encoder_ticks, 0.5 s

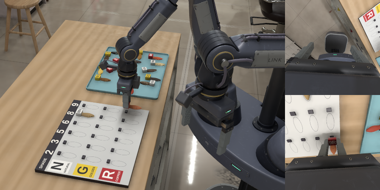R joints -18 13 -47 121 -13 41 29, 325 -361 901, -1 0 -100, -74 -68 1, 23. L joints -32 19 -5 78 -16 92 28, 432 109 1153, 0 0 -100, 0 -100 0, 110. Torso joints 493. Camera 952 540 1748, -49 -63 -59, -80 59 3
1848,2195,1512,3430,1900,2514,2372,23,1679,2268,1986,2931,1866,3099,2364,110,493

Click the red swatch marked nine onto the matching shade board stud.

1862,2210,1519,3431,1915,2497,2359,0,1679,2268,1986,2931,1866,3100,2363,110,493
